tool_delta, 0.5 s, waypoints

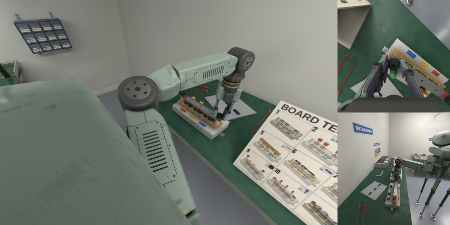R 237 410 457, 0 100 -1, -97 0 25, 29. Base. Head 52 41. Camera 537, 0 66 75, 100 0 0

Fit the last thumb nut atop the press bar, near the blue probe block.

R499498502500499622473 B500500500
